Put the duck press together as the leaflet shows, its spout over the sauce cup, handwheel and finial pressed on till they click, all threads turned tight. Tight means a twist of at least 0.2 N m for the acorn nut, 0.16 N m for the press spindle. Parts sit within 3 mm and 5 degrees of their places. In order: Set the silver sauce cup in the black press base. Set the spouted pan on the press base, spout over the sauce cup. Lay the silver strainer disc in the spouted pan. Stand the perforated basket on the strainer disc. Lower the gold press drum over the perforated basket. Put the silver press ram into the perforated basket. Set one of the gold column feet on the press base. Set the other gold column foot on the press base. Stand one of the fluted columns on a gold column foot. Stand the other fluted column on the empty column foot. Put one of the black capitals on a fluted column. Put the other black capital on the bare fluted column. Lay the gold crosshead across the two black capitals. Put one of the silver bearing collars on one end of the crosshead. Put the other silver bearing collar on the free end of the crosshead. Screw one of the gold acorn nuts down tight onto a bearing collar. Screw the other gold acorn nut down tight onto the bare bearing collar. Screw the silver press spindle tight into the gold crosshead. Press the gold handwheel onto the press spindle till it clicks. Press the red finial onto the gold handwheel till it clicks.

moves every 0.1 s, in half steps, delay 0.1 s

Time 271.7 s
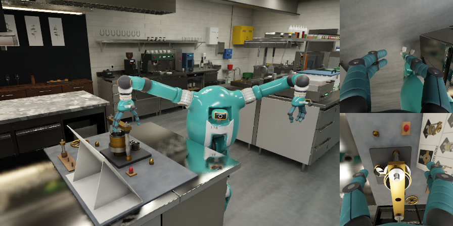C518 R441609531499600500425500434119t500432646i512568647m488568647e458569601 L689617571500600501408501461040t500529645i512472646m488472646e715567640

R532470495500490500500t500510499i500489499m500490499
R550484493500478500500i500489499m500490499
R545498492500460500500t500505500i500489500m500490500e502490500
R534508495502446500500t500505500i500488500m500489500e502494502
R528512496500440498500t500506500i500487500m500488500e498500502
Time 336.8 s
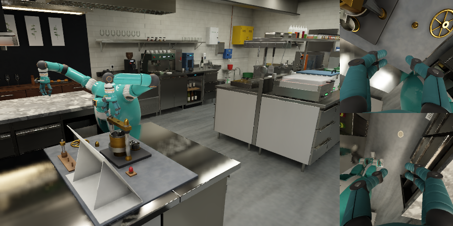C518 R242606700500600501409500542037t500472645i512526647m488527647e251564770 L401617591501600501405501532040t500529645i512472646m488472646e465567624

B523497495
B512498497
hold
hold
hold
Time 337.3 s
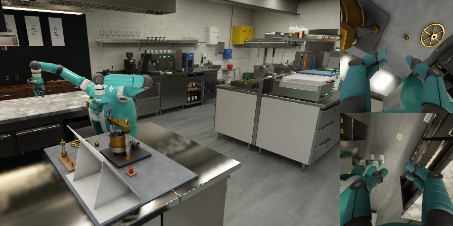C518 R237606695500600500410500543037t500472645i512526647m488527647e247564767 L394617585501600501406501533040t500529645i512472646m488472646e459567619

hold
hold
hold
hold
hold
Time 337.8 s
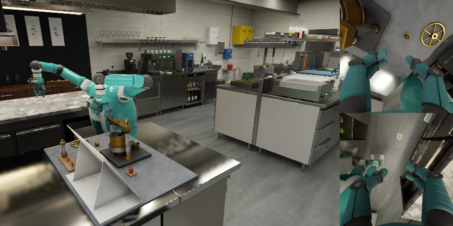C518 R237606695500600501410500543037t500472645i512526647m488527647e247564767 L394617585501600501406501533040t500529645i512472646m488472646e459567619

hold
hold
L496506499500490500500t500499500i500501500m500501500
L492512500500476500500t500493499i500505499m500505499
L487520499500462500500t500498500i500502500m500502500
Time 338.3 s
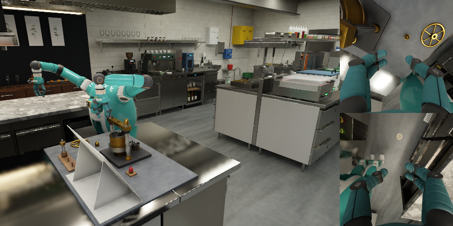C518 R237606695500600500410500543037t500472645i512526647m488527647e247564767 L394618585501600501403501525038t500528645i512473646m488473646e459567618

L485526495500452500500t500492498i500507499m500507499
L482532494500444500500t500502501i500499501m500499501
L480534494498440500500t500503501
L481532496498438500500
L483530498500438500500
